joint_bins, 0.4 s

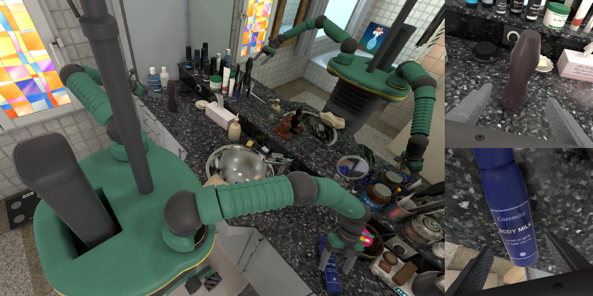R joints 26 75 -9 52 -17 61 -64, 482 -566 866, -30 -30 -91, 70 -71 0, 79. L joints 106 73 49 80 21 34 -106, 403 697 981, 84 0 -54, 0 -100 0, 81. Torso joints 716. Base. Camera -69 -439 1743, 49 50 -72, 77 -63 9

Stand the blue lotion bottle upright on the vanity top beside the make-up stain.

127 145 128 113 128 127 132 183 128 128 128 128 128 128 128 188 128 128 128 128
